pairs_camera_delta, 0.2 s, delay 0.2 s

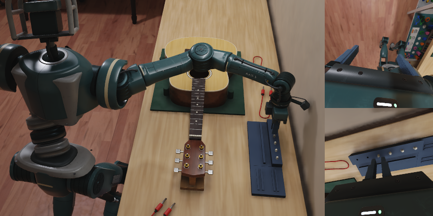R 412 76 1520, 2 77 64, -10 64 -76, 15. L -572 -406 1700, 2 76 65, 96 16 -23, 110. Base. Camera 1119, -2 -76 -65

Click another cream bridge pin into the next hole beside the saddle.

R: position x=+0 y=+3 z=+3 rotation rx=+0.0 ry=+0.2 rz=-0.1 | L: position x=+0 y=+0 z=+0 | base forward=+0 left=+0 turn_left=+0.0
